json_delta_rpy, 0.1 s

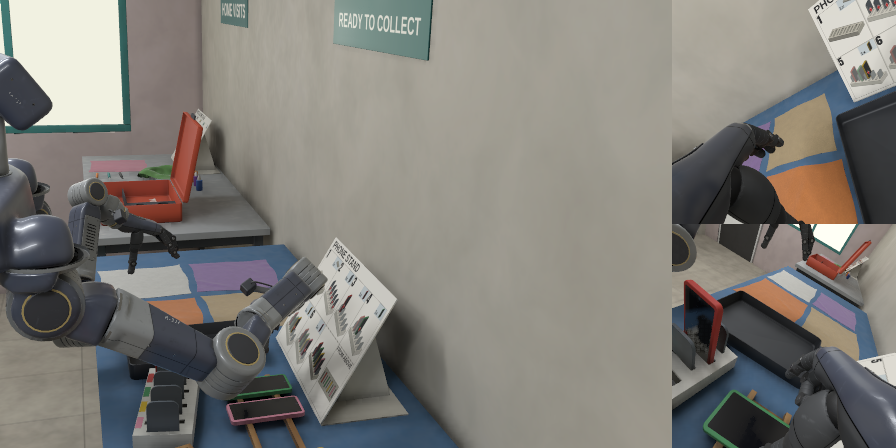R 518 79 120, -21 10 -97, 5 99 9, 58, tips 15 -3 124, 15 96 125, 6 43 74, -10 41 65, -21 39 59. L 399 450 202, 17 3 -98, -97 -17 -17, 96, tips 15 12 123, 21 -106 124, 4 -106 125, -13 -107 122, -28 -104 102. Base. Camera -23 -1289 820, 45 85 -28, 89 -46 4

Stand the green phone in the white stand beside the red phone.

{"right": {"position": {"x": 5.6, "y": -0.9, "z": -14.9}, "rotation": {"roll": -1.0, "pitch": 1.8, "yaw": -1.5}}}
